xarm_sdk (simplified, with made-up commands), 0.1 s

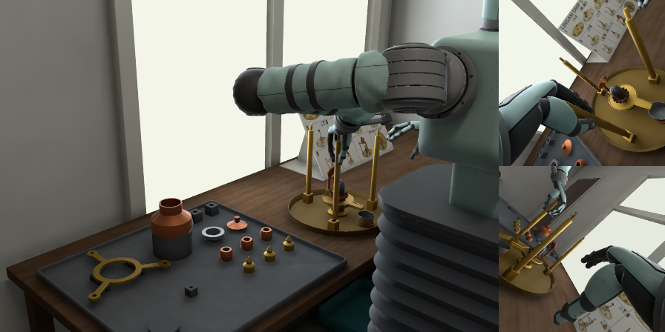R 378 -370 152, 36 52 -78, 44 64 63, 81, tips 13 -9 103, 20 89 104, 5 89 105. L 368 -38 206, 2 -3 -100, -92 39 -3, 7, tips 12 -27 105, 20 -47 106, 5 -47 106. Base. Camera -409 1063 698, 66 -66 -36, -71 -70 0
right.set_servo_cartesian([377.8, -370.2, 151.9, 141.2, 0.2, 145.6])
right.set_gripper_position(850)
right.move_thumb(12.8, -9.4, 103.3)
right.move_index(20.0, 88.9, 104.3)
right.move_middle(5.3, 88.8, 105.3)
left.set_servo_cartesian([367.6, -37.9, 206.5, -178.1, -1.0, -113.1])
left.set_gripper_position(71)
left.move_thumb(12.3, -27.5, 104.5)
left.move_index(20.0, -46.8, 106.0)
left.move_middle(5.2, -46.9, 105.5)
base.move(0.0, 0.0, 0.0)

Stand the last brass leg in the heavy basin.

right.set_servo_cartesian([377.7, -370.2, 151.9, 141.2, 0.2, 145.6])
right.move_thumb(12.6, -10.3, 103.3)
right.move_middle(5.4, 88.6, 105.3)
left.set_servo_cartesian([369.8, -34.6, 206.1, -178.1, -1.0, -113.1])
left.set_gripper_position(0)
left.move_thumb(13.6, -42.2, 99.7)
left.move_index(17.0, -34.4, 100.9)
left.move_middle(5.0, -42.1, 102.8)
base.move(0.1, 0.0, 0.0)
